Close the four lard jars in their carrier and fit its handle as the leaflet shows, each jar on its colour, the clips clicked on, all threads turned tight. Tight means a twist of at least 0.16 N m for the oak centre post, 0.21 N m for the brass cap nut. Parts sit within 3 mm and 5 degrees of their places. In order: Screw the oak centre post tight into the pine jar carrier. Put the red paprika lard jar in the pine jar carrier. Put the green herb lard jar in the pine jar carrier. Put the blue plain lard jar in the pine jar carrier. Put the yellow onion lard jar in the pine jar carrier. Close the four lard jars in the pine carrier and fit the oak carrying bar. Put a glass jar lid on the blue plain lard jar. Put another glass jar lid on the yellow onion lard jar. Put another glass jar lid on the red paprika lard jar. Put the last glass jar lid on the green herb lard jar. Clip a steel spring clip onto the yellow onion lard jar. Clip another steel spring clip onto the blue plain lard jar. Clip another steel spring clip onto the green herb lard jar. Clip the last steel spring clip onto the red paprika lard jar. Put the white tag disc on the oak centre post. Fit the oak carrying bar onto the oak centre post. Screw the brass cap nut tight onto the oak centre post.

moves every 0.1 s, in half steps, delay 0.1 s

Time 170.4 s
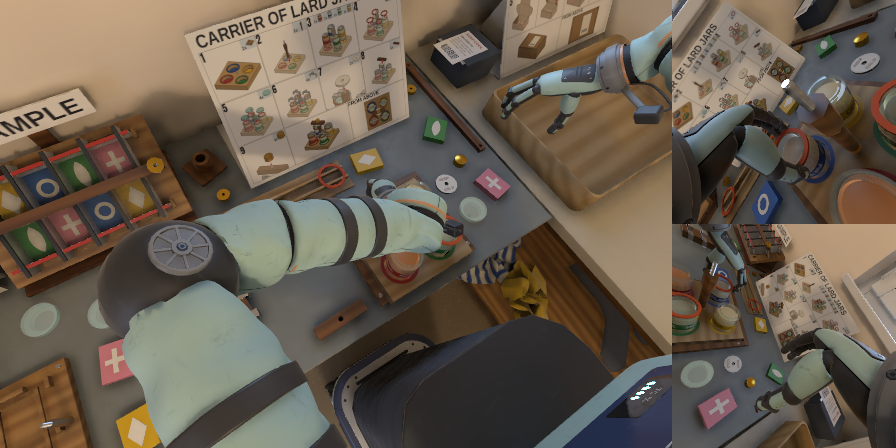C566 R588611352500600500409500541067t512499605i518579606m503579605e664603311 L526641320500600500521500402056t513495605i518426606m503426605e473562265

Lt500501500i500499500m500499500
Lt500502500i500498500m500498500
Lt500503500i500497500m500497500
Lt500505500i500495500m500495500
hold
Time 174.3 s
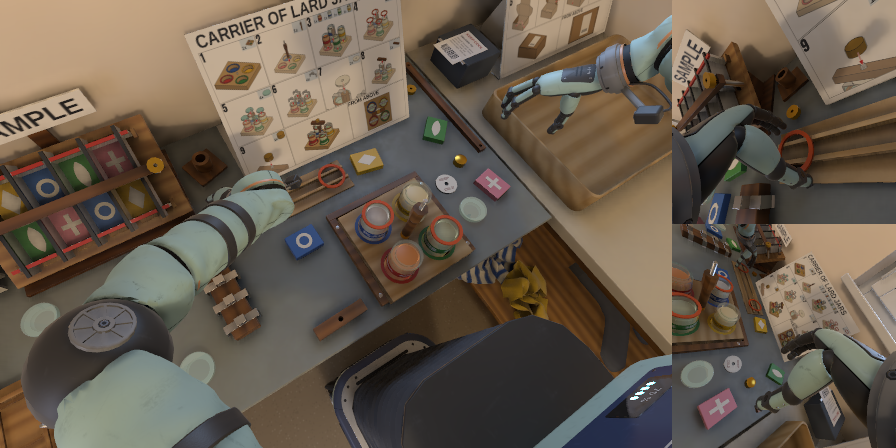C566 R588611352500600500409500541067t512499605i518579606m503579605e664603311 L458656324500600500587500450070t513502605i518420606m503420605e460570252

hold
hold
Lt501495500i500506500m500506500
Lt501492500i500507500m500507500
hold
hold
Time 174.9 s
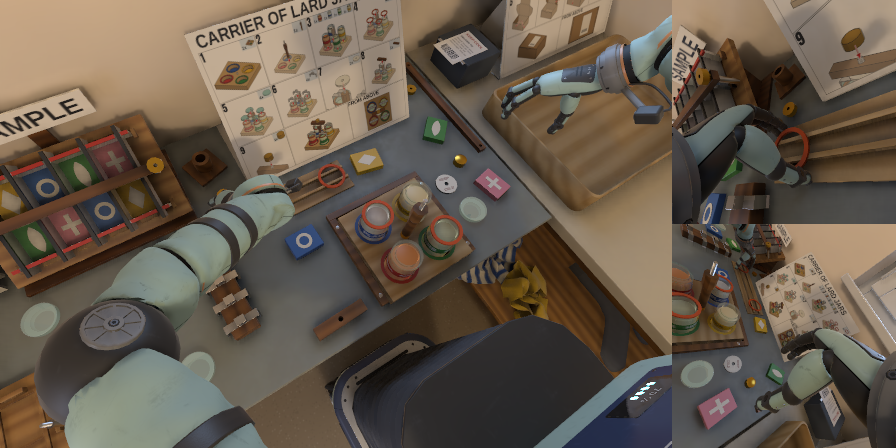C566 R588611352500600500409500541067t512499605i518579606m503579605e664603311 L458658323500600500587500450061t513498605i518425606m503424605e461572253

hold
hold
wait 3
L501488497
L502474496
L513460494503502501500e494470499
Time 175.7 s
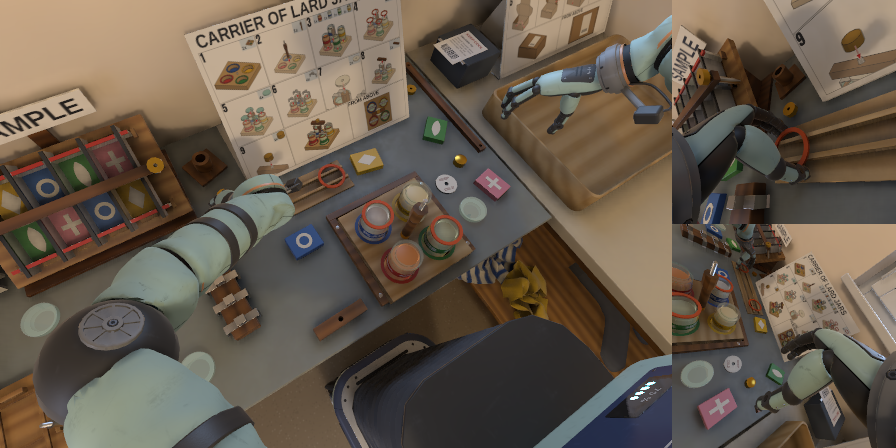C566 R588611352500600500409500541067t512499605i518579606m503579605e664603311 L458657323500600500587500450056t514495605i518426606m503426605e460571252

L529450489502508499500
L558456481500514500500
L587466473500520500500
L599472470499524498500
L599474470499524498500
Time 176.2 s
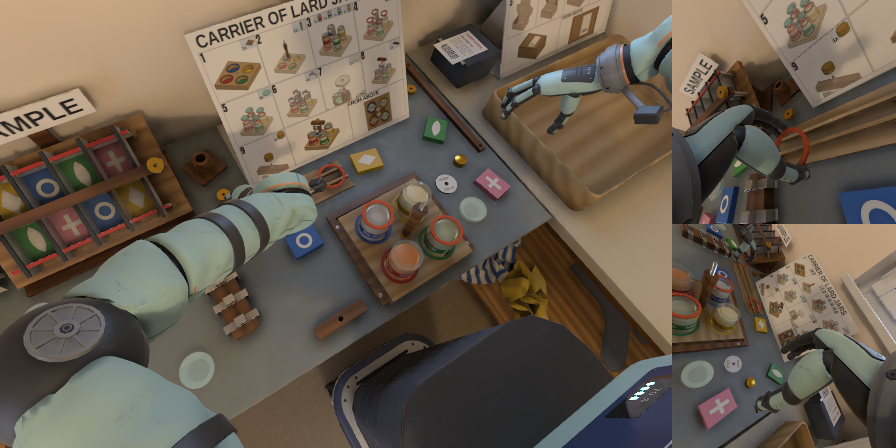C566 R588611351500600500409500541067t512499605i518579606m503579605e664603311 L471647320499600501581501442056t514495605i518426606m503426605e458563251

L601476469498524501500e517482520
L602476471498524501500e523482526
L602476471499524498500e523488526
L601476469499524498500e527490528
L600476467499524498500e530492531
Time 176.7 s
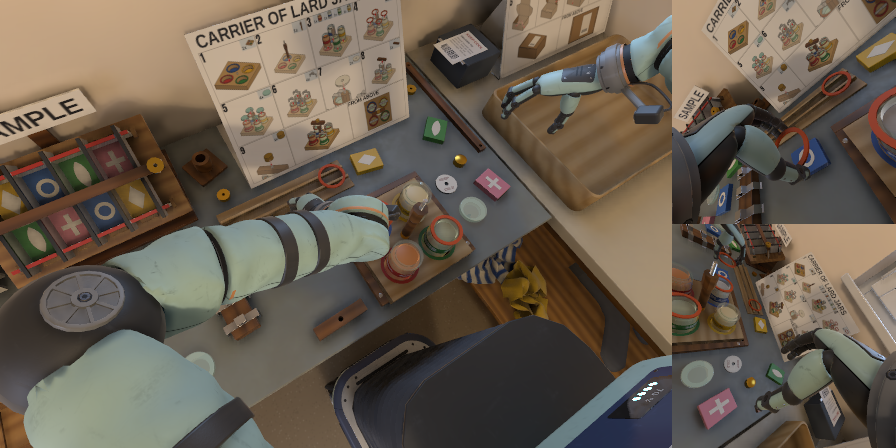C566 R588611352500600500409500541067t512499605i518579606m503579605e664603311 L499640312499600501566501424056t514495605i518426606m503426605e463558256

L599474470499524498500e541490536
L599476470499524498500
L599478470500524500500
L593488471500522500500
L579500475499520498500
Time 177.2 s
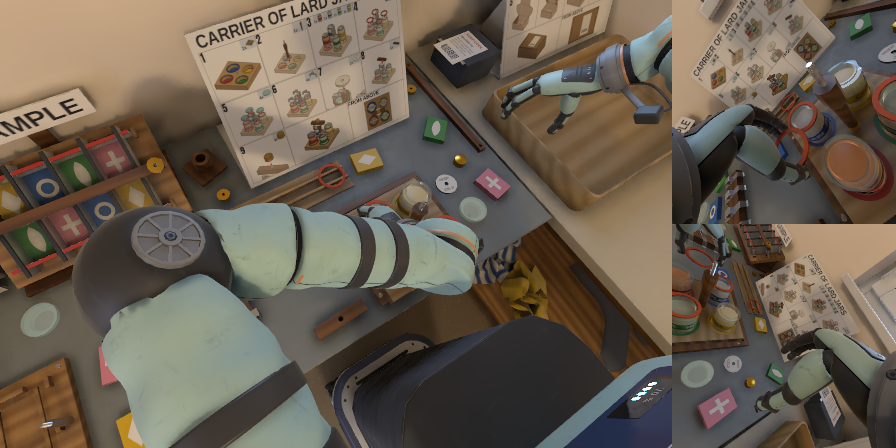C566 R588611352500600500409500541067t512499605i518579606m503579605e664603311 L527635304500600501546501411056t514495605i518426606m503426605e474556266

L548516482499512498500
L518526491
L504518495500502500500
hold
hold
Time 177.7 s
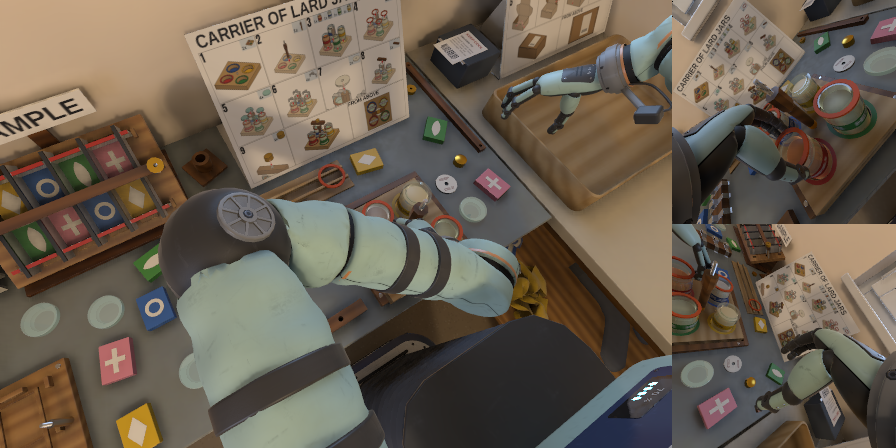C566 R588611352500600500409500541067t512499605i518579606m503579605e664603311 L539639301500600500537500407056t514495605i518426606m503426605e482560271

hold
L499502498
L498506497
L498506497
L499506498
hold
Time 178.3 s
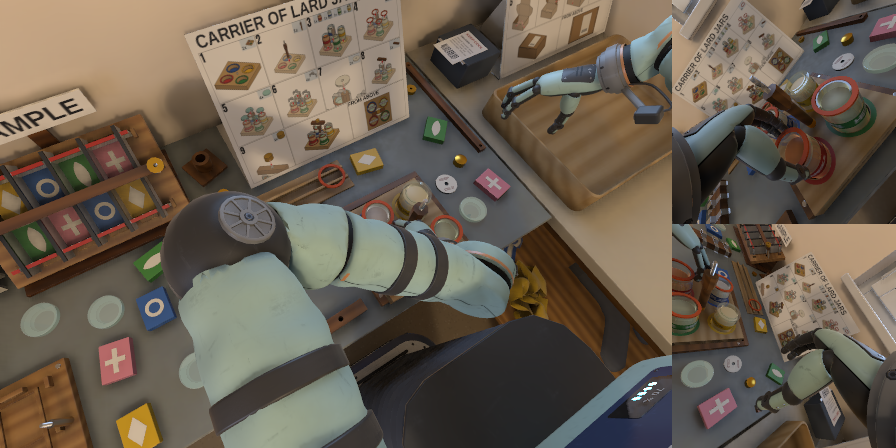C566 R588611352500600500409500541067t512499605i518579606m503579605e664603311 L538640301500600500537500407056t514495605i518426606m503426605e482561271

hold
hold
Lt499507500i500494500m500494500
Lt499508500
Lt499505500
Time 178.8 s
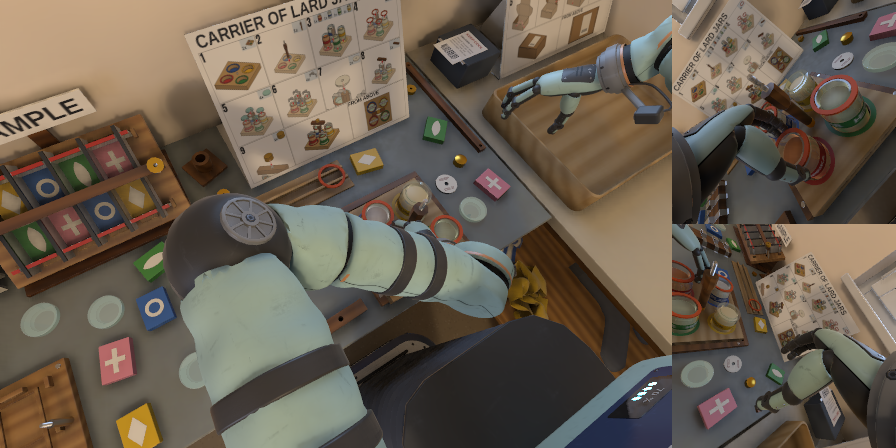C566 R588611352500600500409500541067t512499605i518579606m503579605e664603311 L538641301500600500537500407062t513498605i518423606m503423605e482562271

hold
hold
hold
L500480496t500501500i500499500m500499500
L499458498
L494436509
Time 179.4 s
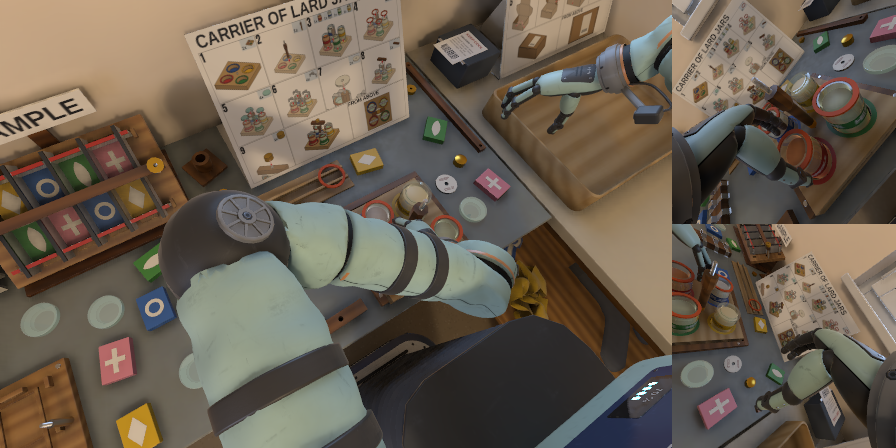C566 R588611352500600500409500541067t512499605i518579606m503579605e664603311 L538638301500600500537500407069t513502605i518420606m503420605e482561271

L484424519500498500500
L470440542500496500500
L457466564500494500500
L449494574502494499500
L447518577502494499500
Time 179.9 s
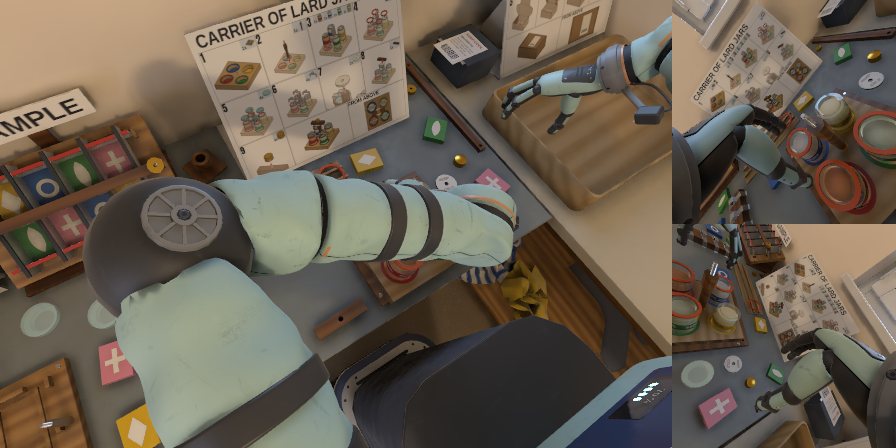C566 R588611351500600500409500541067t512499605i518579606m503579605e664603311 L531624313500600500540500409070t513502605i518420606m503420605e477550267

L447530577502492499500e496532500
L447532575503492501500
L447532575503494501500
L447534575503494501500
L449536574503494501500
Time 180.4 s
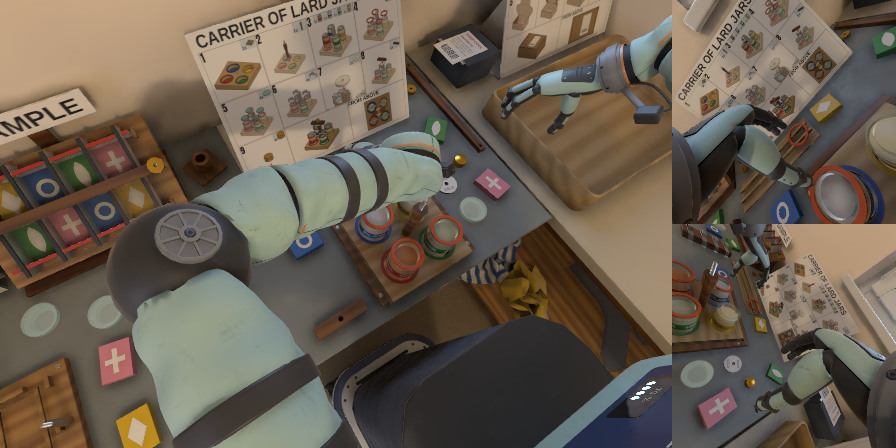C566 R588611352500600500409500541067t512499605i518579606m503579605e664603311 L516633335501600500546500411070t513502605i518420606m503420605e475559267

L451540570503494501500
L460552557503494501500
L472560538
L487552517
L497536502e519526505
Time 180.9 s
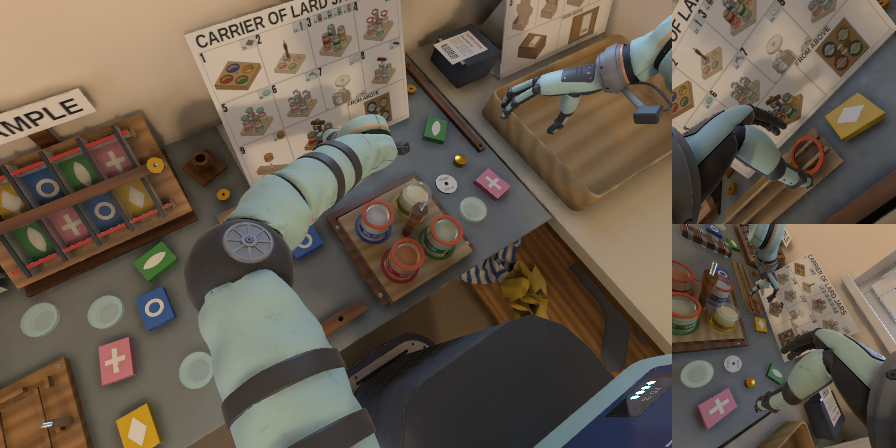C566 R588611352500600500409500541067t512499605i518579606m503579605e664603311 L505647351501600500550499414070t513502605i518420606m503420605e482572270

L499520498e514512503
L501504497
hold
hold
L498504497
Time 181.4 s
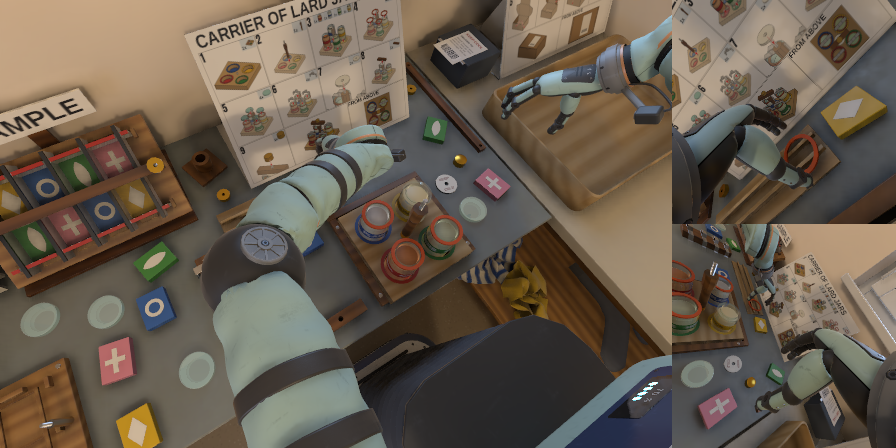C566 R588611352500600500409500541067t512499605i518579606m503579605e664603311 L505651351500600501550500414070t513502605i518420606m503420605e485575271

L498512497498498501500
L498514497
L498516497500500500500
L498518497
L499518498
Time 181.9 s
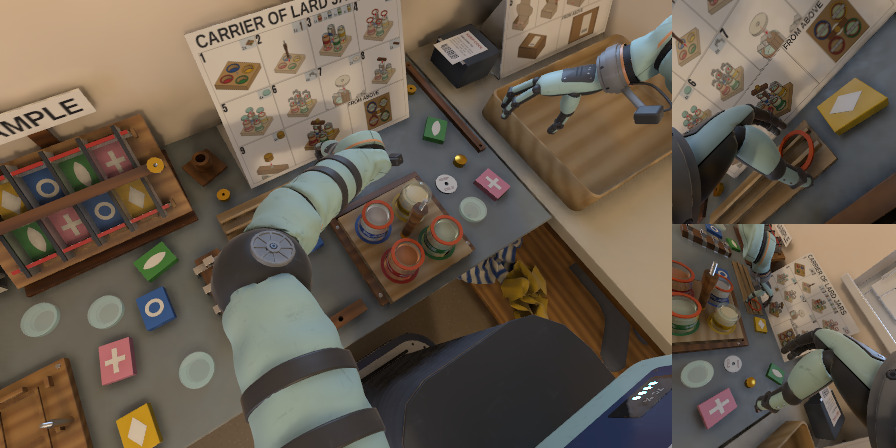C566 R588611352500600500409500541067t512499605i518579606m503579605e664603311 L505656351500600500551500414070t513502605i518420606m503420605e486578271

L501510497
hold
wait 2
Lt501492500i500507500m500507500
hold
Lt501494500
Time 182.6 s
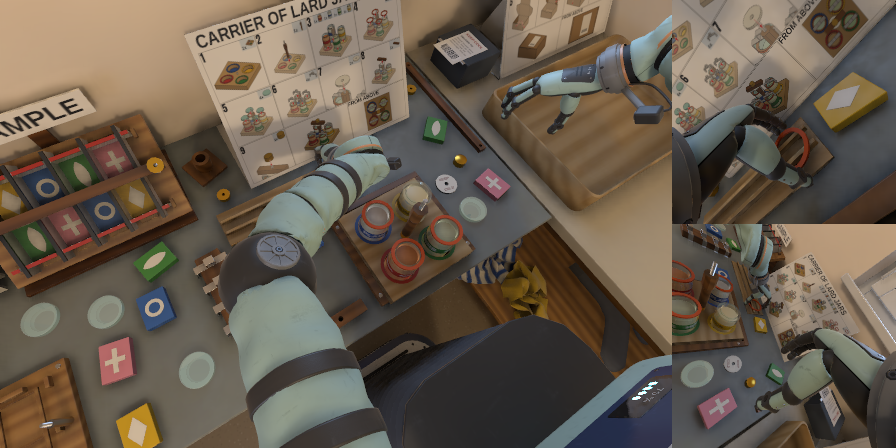C566 R588611352500600500409500541067t512499605i518579606m503579605e664603311 L505658351500600500551500414067t513501605i518421606m503421605e487580271

hold
hold
hold
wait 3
L498486497
L501472497
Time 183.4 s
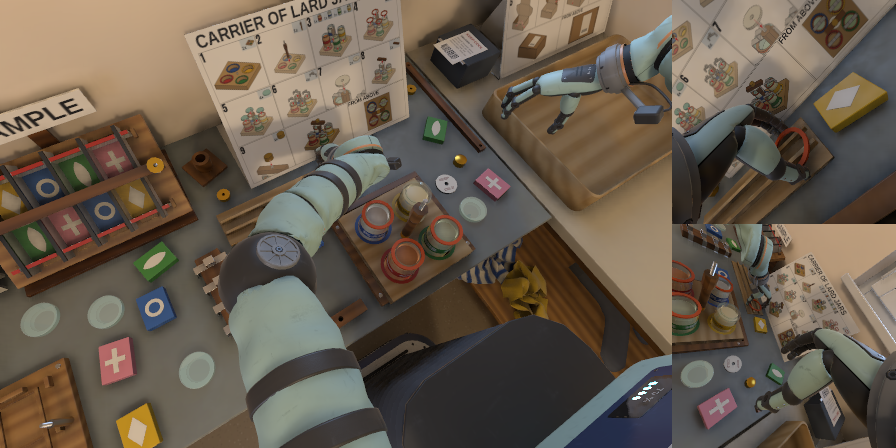C566 R588611352500600500409500541067t512499605i518579606m503579605e664603311 L505658351500600500551500414056t514495605i518426606m503426605e487580271

L504454495
L513436490500502500500
L537428480500504500500t500499499e486448504
L561428470500506500500e494446506
L579444461499508498500e508460509
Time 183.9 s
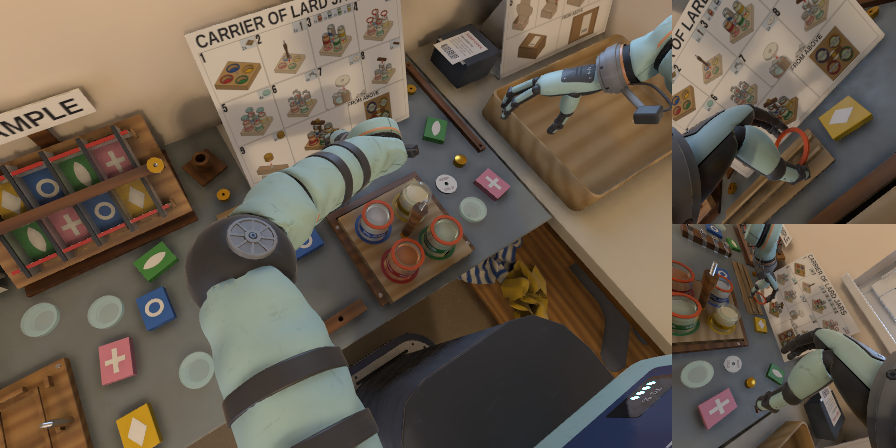C566 R588611352500600500409500541067t512499605i518579606m503579605e664603311 L511643348500600501549501413056t514495604i518426606m503426605e483571271

L592460455499510498500
L596472453498510501500t500500501
L597476455498510501500
L592486455499510498500
L579500461499510498500
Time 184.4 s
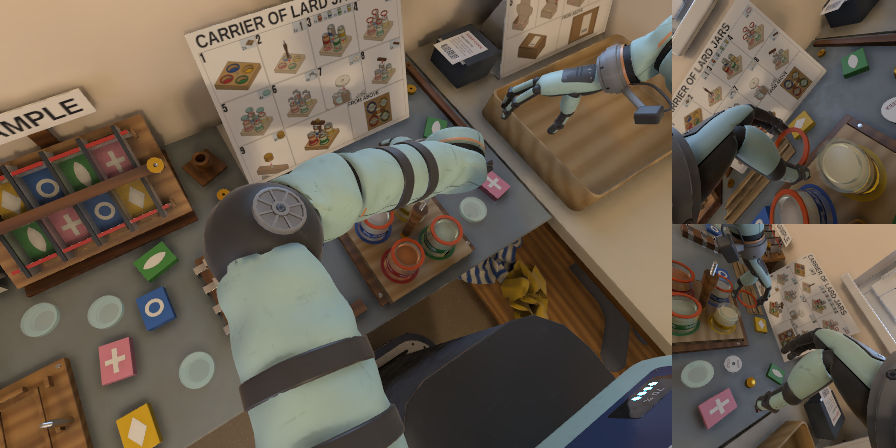C566 R588611352500600500409500541067t512499605i518579606m503579605e664603311 L536634337500600501541501409056t514495605i518426606m503426605e488563274

L548516475
L519526489
L504518495
hold
L500498496
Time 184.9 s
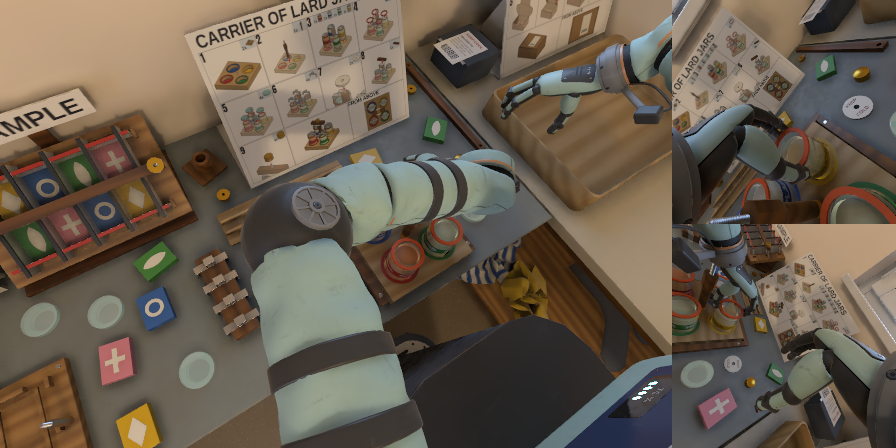C566 R588611352500600500409500541067t512499605i518579606m503579605e664603311 L545639333500600500537500407056t514495605i518426606m503426605e494566276

hold
hold
hold
L499500498
L501504497
L501506497
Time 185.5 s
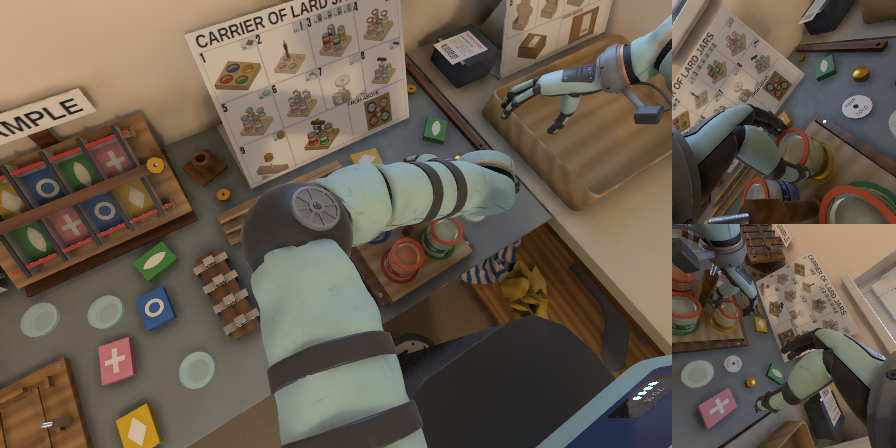C566 R588611352500600500409500541067t512499605i518579606m503579605e664603311 L546639333500600500537500407056t514495605i518426606m503426605e494566276

L501506497e506500501
hold
hold
hold
Lt499506500i500494500m500494500
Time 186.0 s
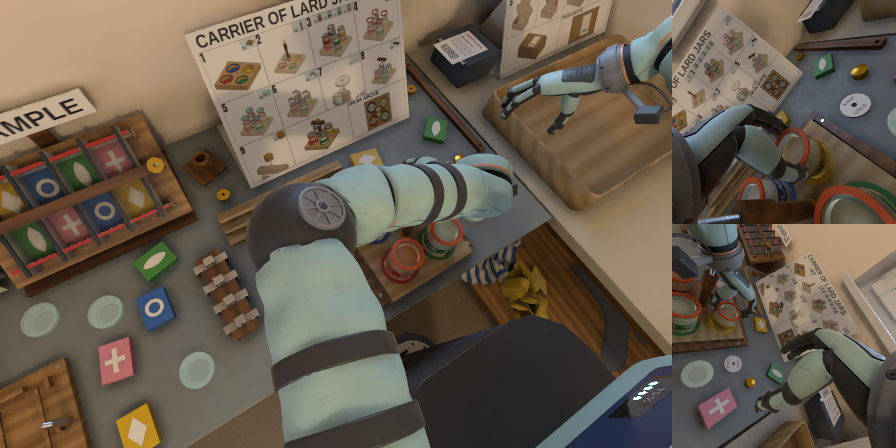C566 R588611352500600500409500541067t512499605i518579606m503579605e664603311 L546641333500600500537500407056t514495605i518426606m503426605e495566276

hold
hold
hold
hold
hold
L498476497t500502500i500498500m500498500
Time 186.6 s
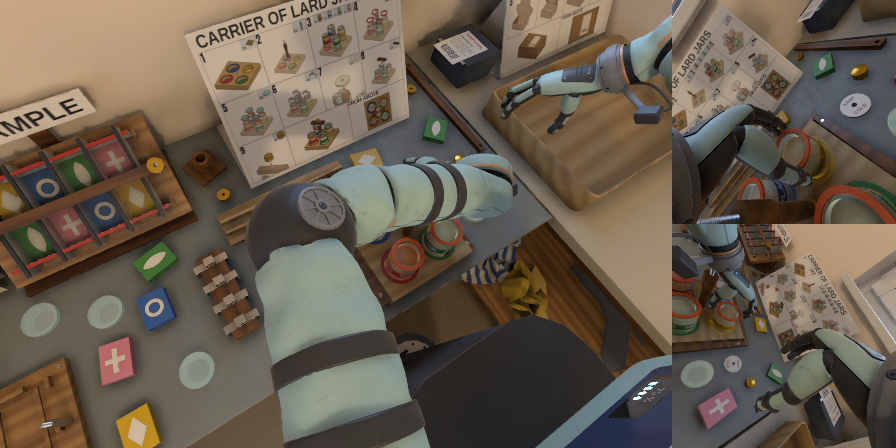C566 R588611352500600500409500541067t512499605i518579606m503579605e664603311 L546641333500600500537500407068t513501605i518420606m503420605e495566276

L498452497
L498428497
L497408495
L485400491500498500500
L467404485500494500500
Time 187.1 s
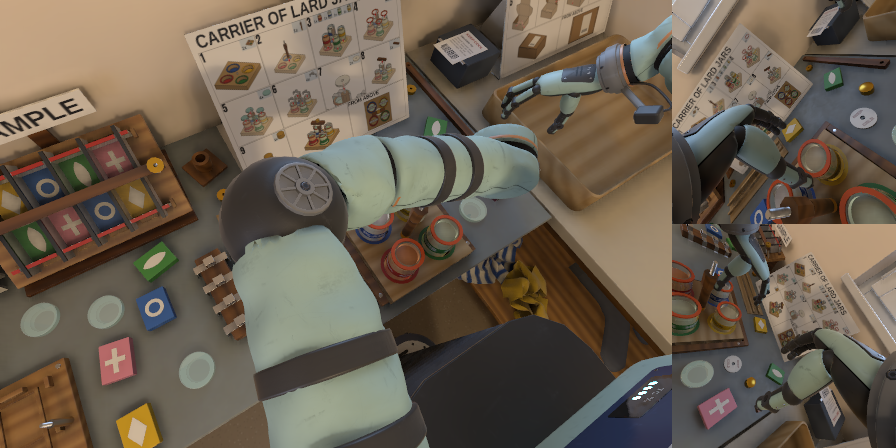C566 R588611352500600500409500541067t512499605i518579606m503579605e664603311 L545623332500600500538500407072t513503605i518418606m503419605e492556276

L442428474500486500500
L418458466498482501500
L406490461498480501500
L400512460498478501500
L402522459498478501500
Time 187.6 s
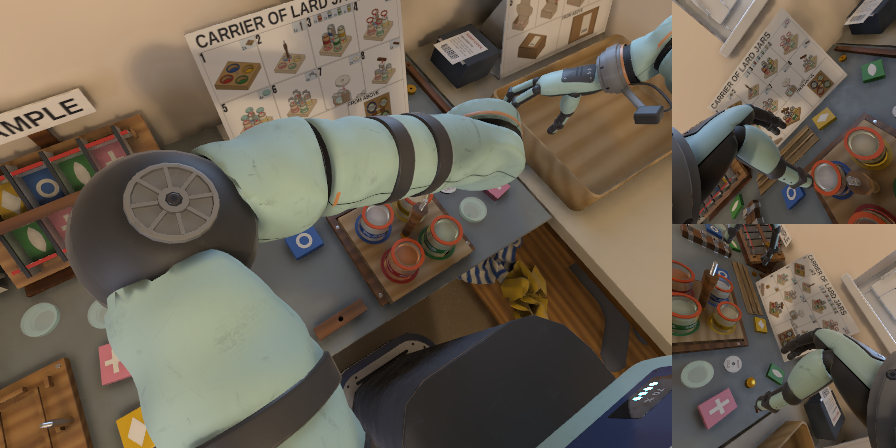C566 R588611352500600500409500541067t512499605i518579606m503579605e664603311 L525611325500600501551501414072t513503605i518418606m503419605e479544267

L402526459498478501500
L403526461500480500500
L405528460500480500500
L402528459498478501500
L403526461498478501500
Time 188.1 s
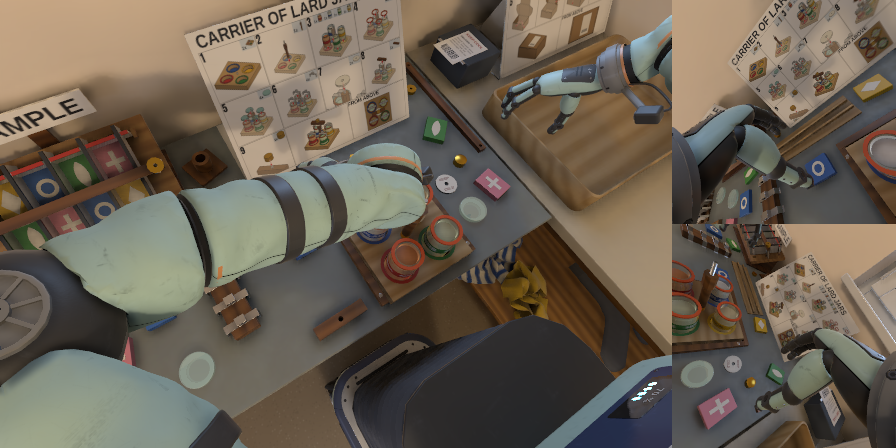C566 R588611352500600500409500541067t512499605i518579606m503579605e664603311 L499619314500600501567500425072t513503605i518418606m503419605e462546254

L405526460498480501500
L405526460500480500500e463510443
L405526460500480500500e468510444
L406524461501480502500e471514445
L406522461501478502500e478510448
